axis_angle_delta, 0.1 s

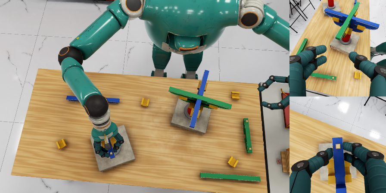R 643 -261 201, 42 13 -90, 40 -92 6, 12, tips 0 -14 145, 12 15 146, -12 15 146. L 418 282 289, 16 -75 -64, -98 -18 -4, 42, tips 0 30 145, 12 -29 147, -12 -29 147. Base. Camera 797 -114 1168, -36 -4 -93, -8 100 -1

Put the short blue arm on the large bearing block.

right position: 0.3 -0.1 -0.8; rotation: -0.16 -0.55 -0.82 0.8; gripper: 0.0; thumb: 0.0 1.3 -0.6; index: 0.0 -1.1 -0.4; middle: 0.0 -1.0 -0.4
left position: 0.0 0.0 0.0; rotation: -0.87 -0.40 -0.30 0.1; gripper: 4.6; thumb: 0.0 0.1 0.1; index: 0.0 -0.2 0.0; middle: 0.0 -0.2 0.0
base: 0.0 0.0 0.0
